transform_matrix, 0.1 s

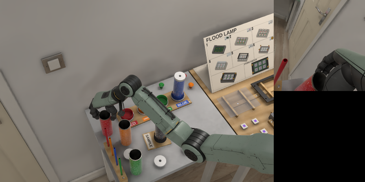R 596 499 140, 0 0 -100, 46 89 0, 49, tips 19 20 149, 31 88 150, 9 89 150, -13 48 80. Camera -217 495 1339, 60 -11 -79, -21 -98 -2
matrix: -0.888 0.459 -0.001 0.596 0.459 0.888 0.004 0.499 0.002 0.003 -1.000 0.140; gripper: 0.049; thumb: 0.019 0.020 0.149; index: 0.031 0.088 0.150; middle: 0.009 0.089 0.150; ring: -0.013 0.048 0.080

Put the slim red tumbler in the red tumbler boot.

matrix: -0.888 0.459 -0.001 0.596 0.459 0.888 0.004 0.498 0.003 0.003 -1.000 0.141; gripper: 0.031; thumb: 0.021 0.037 0.146; index: 0.030 0.080 0.149; middle: 0.008 0.081 0.148; ring: -0.013 0.048 0.076
